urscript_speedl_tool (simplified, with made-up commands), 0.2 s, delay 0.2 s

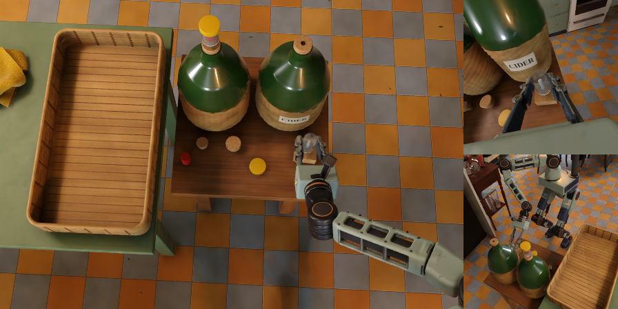R 201 1340 443, 0 57 82, 100 0 -1, 37. Camera 1432, 0 96 30, 100 0 0

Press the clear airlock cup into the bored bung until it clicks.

speedl(in_tool([0.046, 0.000, -0.032, -0.02, 0.00, -0.04]), a=5)
rq_move(209)
